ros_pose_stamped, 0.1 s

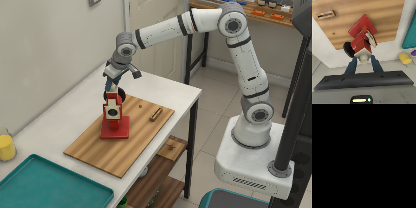R 617 161 247, 36 -8 -93, 23 97 0, 42. Camera 19 1240 1112, 28 -73 -62, -93 -36 0
pose: {position: {x: 0.6170, y: 0.1608, z: 0.2470}, orientation: {x: 0.112, y: 0.976, z: -0.019, w: 0.186}}
gripper: {position: 0.0421}

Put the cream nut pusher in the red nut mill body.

pose: {position: {x: 0.6120, y: 0.1621, z: 0.2605}, orientation: {x: 0.112, y: 0.976, z: -0.019, w: 0.186}}
